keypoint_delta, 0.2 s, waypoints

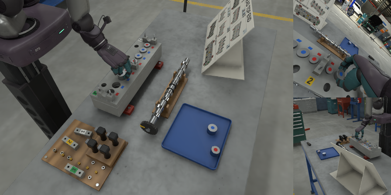R -130 583 625, 0 100 0, 89 0 -45, 27, tips 15 25 124, 24 67 125, 7 67 126, -10 43 56, -22 42 51. Base. Camera 1568, -4 76 65, 100 5 0

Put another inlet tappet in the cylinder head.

R501508500511500493485500507t502517496i498492498m500491497r501500500l501499500 B500500500
